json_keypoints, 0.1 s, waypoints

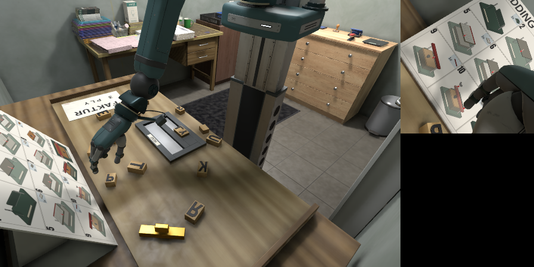R 737 12 85, 24 -8 -97, 97 11 23, 33, tips 15 14 125, 15 80 126, 7 44 74. Camera 894 470 534, -60 -51 -62, -67 74 4
{"arm": {"points": [708.3, 21.7, 201.1, 711.8, 8.6, 79.0, 762.9, 14.6, 91.2], "thumb": [15.3, 13.8, 124.5], "index": [15.1, 79.6, 125.6], "middle": [6.6, 43.8, 74.1]}}

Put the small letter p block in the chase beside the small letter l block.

{"arm": {"points": [706.8, 33.5, 197.6, 712.9, 6.2, 78.0, 762.6, 19.0, 89.1], "thumb": [15.4, 13.9, 124.5], "index": [15.2, 79.6, 125.6], "middle": [6.6, 43.8, 74.2]}}
